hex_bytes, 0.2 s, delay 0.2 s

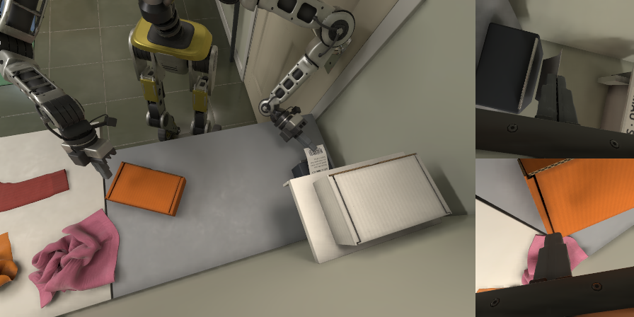R -316 637 170, 13 89 -44, 95 -24 -22, 0. L 329 645 285, 72 8 -69, 6 -100 -6, 0. Base. Camera 757, 10 93 34, 99 -11 0

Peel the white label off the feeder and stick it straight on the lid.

800800800800800800FFC800800800800800800FFF800800800
